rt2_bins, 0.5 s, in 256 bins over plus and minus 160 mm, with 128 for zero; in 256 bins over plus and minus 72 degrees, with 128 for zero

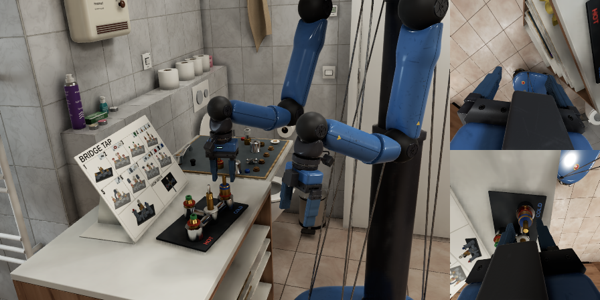R 514 -109 1020, 2 0 -100, -78 63 -1, 46. L 464 215 1031, 20 0 -98, 0 -100 0, 94. Base. Camera 1003 980 1564, -39 -85 -36, -90 44 -7

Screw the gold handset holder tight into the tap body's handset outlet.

0 119 79 150 126 111 147 129 128 128 128 128 128 128 0 128 128 128
